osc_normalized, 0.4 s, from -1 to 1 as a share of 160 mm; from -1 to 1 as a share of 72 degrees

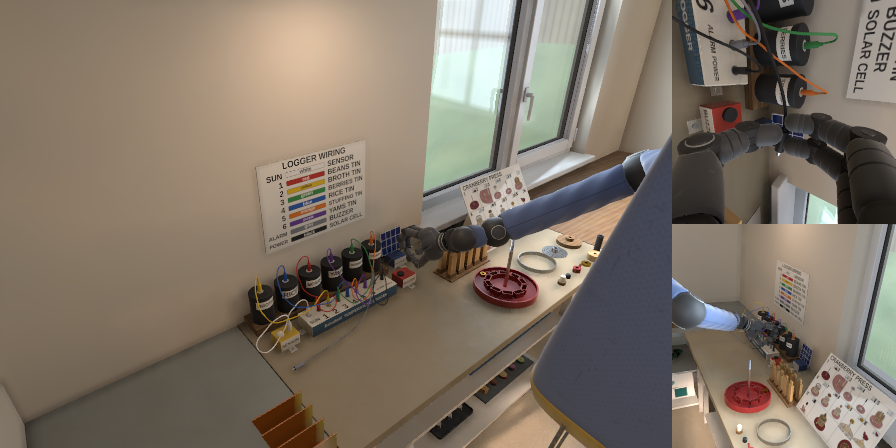R 889 -206 169, 86 12 -50, 50 2 87, 1, tips 0 -13 159, 15 10 159, -15 10 160. Base. Camera -91 650 937, 76 -45 -46, -52 -85 -3

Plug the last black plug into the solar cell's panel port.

[0.348, -0.367, -0.014, 0.525, -0.065, -0.223, 1.00, 0.000, 0.000, 0.000, 0.000, 0.000, 0.000, 0.000, 0.000, 0.000, 0.000, 0.000, 0.000]
